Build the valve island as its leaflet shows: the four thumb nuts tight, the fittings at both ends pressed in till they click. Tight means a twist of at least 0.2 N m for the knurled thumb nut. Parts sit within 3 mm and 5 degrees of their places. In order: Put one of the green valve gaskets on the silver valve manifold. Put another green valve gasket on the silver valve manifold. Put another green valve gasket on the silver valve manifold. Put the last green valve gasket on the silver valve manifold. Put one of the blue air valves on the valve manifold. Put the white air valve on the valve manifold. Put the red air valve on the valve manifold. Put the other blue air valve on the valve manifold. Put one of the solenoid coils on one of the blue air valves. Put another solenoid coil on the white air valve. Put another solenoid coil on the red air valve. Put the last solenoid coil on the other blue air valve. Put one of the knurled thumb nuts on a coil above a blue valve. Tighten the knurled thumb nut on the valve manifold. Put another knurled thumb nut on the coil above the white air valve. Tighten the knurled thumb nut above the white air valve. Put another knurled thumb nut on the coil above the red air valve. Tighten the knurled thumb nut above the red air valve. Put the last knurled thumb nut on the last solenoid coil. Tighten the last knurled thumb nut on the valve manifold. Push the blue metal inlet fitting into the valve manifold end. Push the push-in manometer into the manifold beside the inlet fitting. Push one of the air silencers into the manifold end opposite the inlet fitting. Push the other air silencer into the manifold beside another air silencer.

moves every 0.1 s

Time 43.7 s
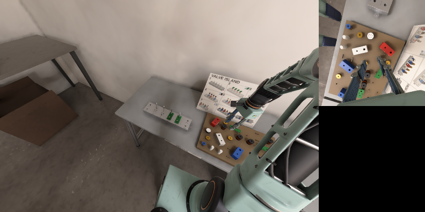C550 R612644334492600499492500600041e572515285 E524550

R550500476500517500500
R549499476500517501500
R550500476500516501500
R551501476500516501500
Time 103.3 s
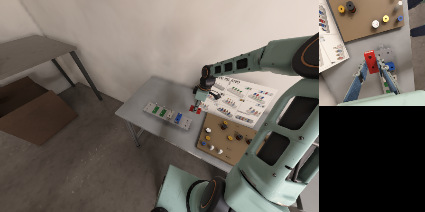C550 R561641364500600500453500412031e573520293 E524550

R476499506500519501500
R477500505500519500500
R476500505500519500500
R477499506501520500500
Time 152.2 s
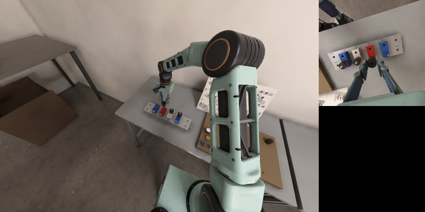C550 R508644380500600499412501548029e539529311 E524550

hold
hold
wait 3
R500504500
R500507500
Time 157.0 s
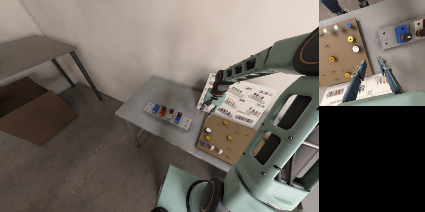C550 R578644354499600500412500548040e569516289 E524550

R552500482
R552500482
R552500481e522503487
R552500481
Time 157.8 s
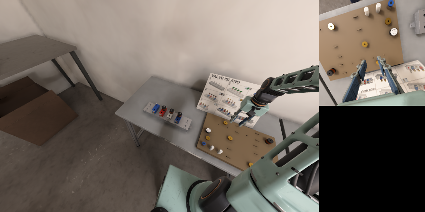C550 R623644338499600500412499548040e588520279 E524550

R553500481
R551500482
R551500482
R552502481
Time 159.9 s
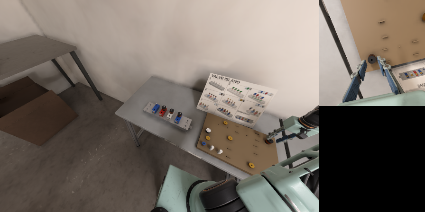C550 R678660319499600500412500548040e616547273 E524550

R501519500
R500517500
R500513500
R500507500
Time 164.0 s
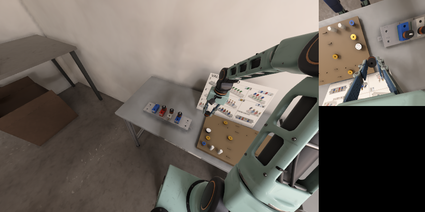C550 R577641357500600499412500548030e568516289 E524550

R450500519
R448500519
R450499519
R450500519
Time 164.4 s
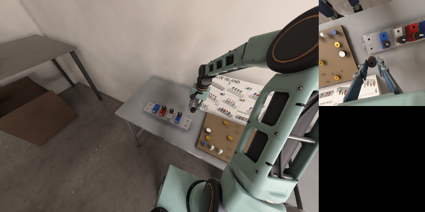C550 R555641365500600499412501548030e560518296 E524550

R448500520
R448500519
R450500518
R450500519
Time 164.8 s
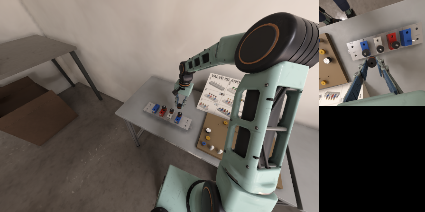C550 R533641373500600499412501548030e551522303 E524550

R449500519e480514517
R448500519e479516518
R449499519
R450499519
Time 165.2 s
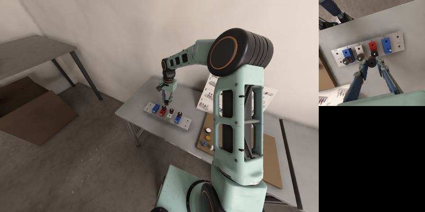C550 R510641381500600499412501548030e541529311 E524550

R457501516
R465503513
R478506509
R490509505
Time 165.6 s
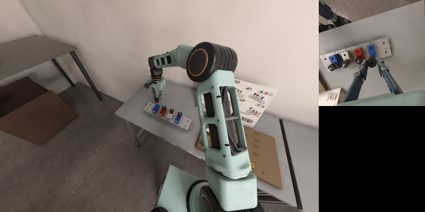C550 R495643387501600499412501548030e532536317 E524550

R497506501
R500502500
hold
hold
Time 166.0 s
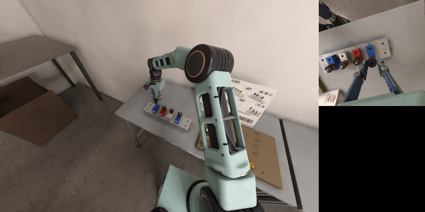C550 R494645387500600499412500548030e531537317 E524550

hold
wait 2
R500503500
R500507500
R500508500
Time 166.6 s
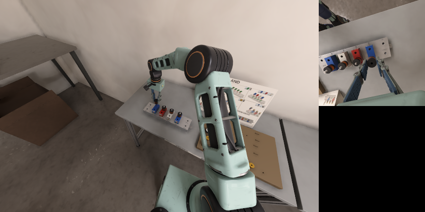C550 R494646387500600499412501548030e531538318 E524550

R500506500
R500503500
hold
hold
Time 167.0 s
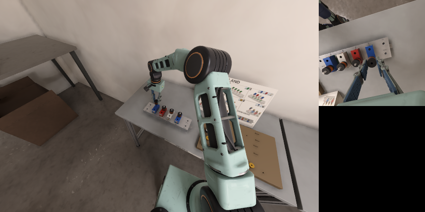C550 R494648387500600499412501548030e531539318 E524550

R500506500
R500513500
R500517500
R500518500
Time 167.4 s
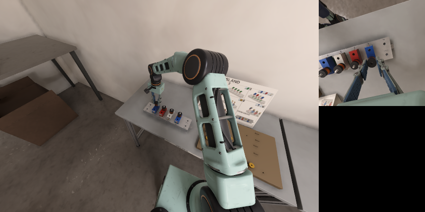C550 R494653387500600499412501548030e531541319 E524550

R500513500
R500508500
hold
R500501500
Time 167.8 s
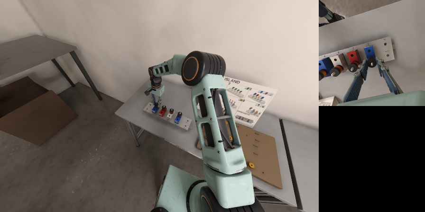C550 R494656387500600499412501548030e530542321 E524550

hold
hold
R500500500500500500515
R500500500500500500510
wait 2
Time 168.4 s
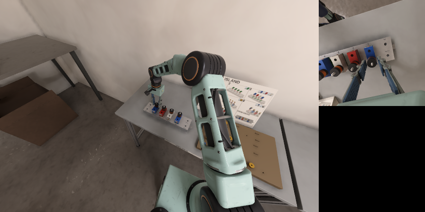C550 R494657387500600499412501548040e530542321 E524550

hold
hold
R500490500
R501479499
R506471495500498500500
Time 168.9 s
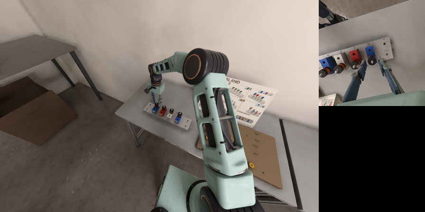C550 R495652387500600499412501548040e531540319 E524550

R514470489500496500500
R528480480500494500500e523473482
R539492472500492500500e529473479
R544499469500491500500
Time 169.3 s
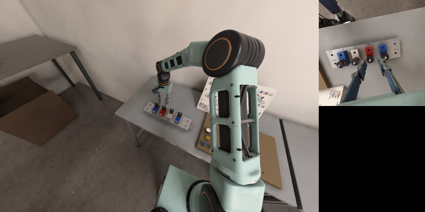C550 R506644379500600500408500540040e539529311 E524550

R543500468499490500500
R544500467499490500500
R545500467499490500500
R544500468499490500500
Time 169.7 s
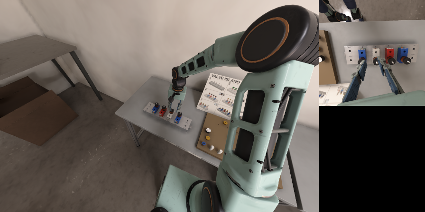C550 R527643363499600500403499524040e550519300 E524550

R543500468499490499500
R543500468499490499500
R544500468499490499497
R544500468499491500500
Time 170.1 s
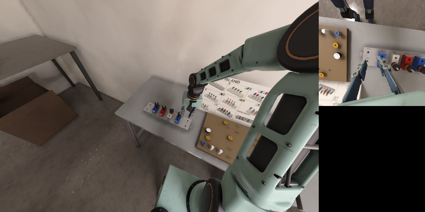C550 R546644349500600500400500509037e558513289 E524550

R545501467499491500500
R544502468499491500500
R544504468499491499500e516494478
R543509468500492499500
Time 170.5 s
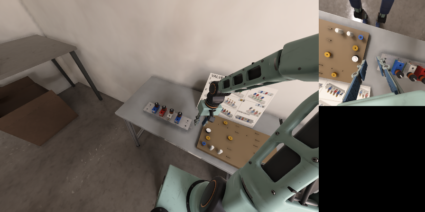C550 R565645335499600500400499496037e565509278 E524550

R541515470500493499500
R535520475499495500500
R526522481499497500500
R517518487
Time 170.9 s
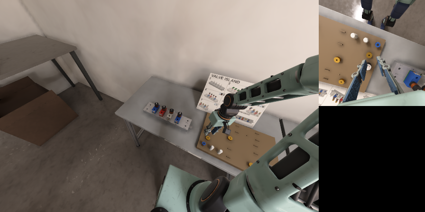C550 R579653325499600500401499489037e572511276 E524550

R509512492
R504506497
hold
hold
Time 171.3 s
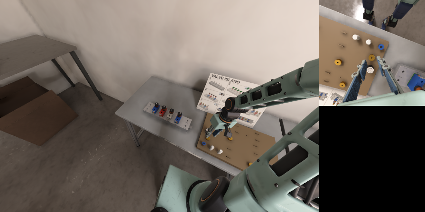C550 R580656324499600500401499489037e574512277 E524550

hold
R501500500
hold
hold
hold
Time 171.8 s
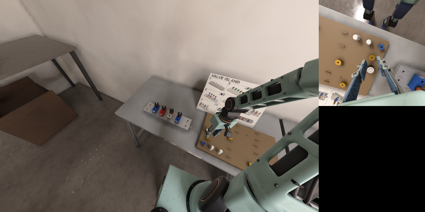C550 R581656324500600500401499489037e574512277 E524550

R500508500
R500517500
R500522500
R501521500
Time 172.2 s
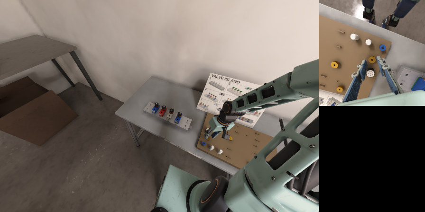C550 R581662324499600499401499489037e576515281 E524550

R500518500
R500513500
R500507500
hold
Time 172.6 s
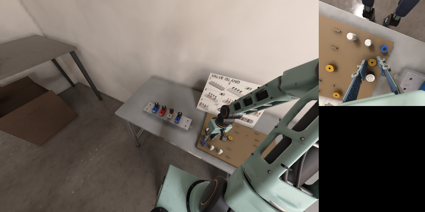C550 R581668324500600500401499489037e578518286 E524550

R500500500
hold
R500500500500500500480
hold
hold
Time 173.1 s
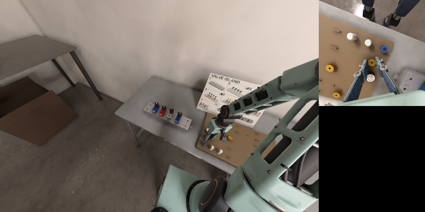C550 R581668324500600500401499489026e578518286 E524550

hold
hold
hold
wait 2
R500490500
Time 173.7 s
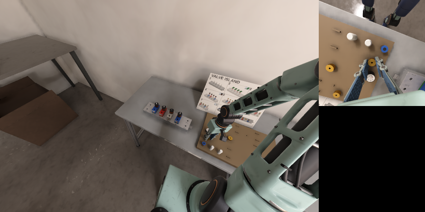C550 R581667324499600499401499489025e578518286 E524550

R499478501
R498463501500499500500
R495454504500497500500
R487455511499492500500
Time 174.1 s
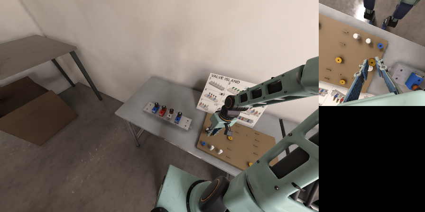C550 R579651326500600500401500486025e573511276 E524550

R478463519499487500500
R473477526499483500500
R471491527500481501500
R470498527500481501500
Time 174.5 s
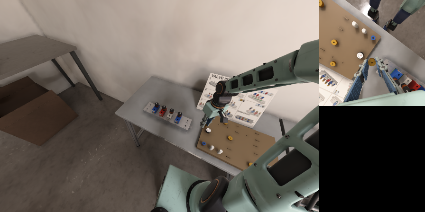C550 R568643336500600499408500461025e568509275 E524550

R469499528501481500500
R470500527501482500500e504510519
R470500528501481501500
R471500527500481501500
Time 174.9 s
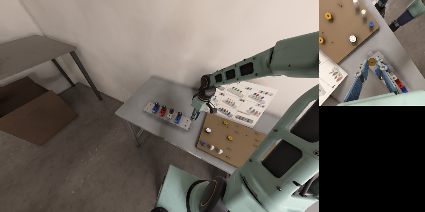C550 R555642348500600499423499436025e569513283 E524550

R470500527500482500500
R470500527501482500500
R471500526501482500500
R475501523501484500500
